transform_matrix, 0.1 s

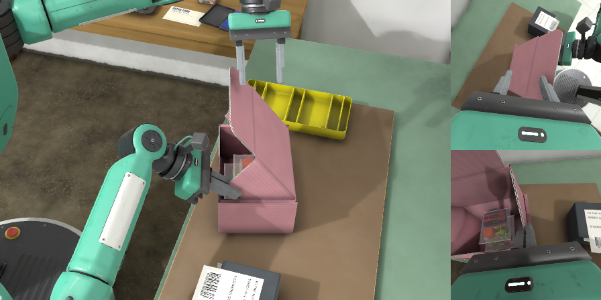R 654 -2 143, 78 15 -60, 19 -98 0, 2. L 678 146 311, 16 -50 -85, -97 -24 -4, 60. Base. Camera 765 -696 1022, -12 67 -74, 98 19 1
right matrix: 0.592 0.188 0.784 0.654 0.112 -0.982 0.152 -0.002 0.798 -0.002 -0.602 0.143; gripper: 0.002
left matrix: 0.188 -0.970 0.157 0.678 -0.831 -0.242 -0.500 0.146 0.523 -0.036 -0.852 0.311; gripper: 0.060
base: 0.000 0.000 0.000

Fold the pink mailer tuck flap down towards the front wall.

right matrix: 0.593 0.189 0.783 0.654 0.109 -0.982 0.155 -0.002 0.798 -0.006 -0.603 0.143; gripper: 0.000
left matrix: 0.141 -0.985 0.102 0.669 -0.854 -0.173 -0.490 0.128 0.500 -0.018 -0.866 0.297
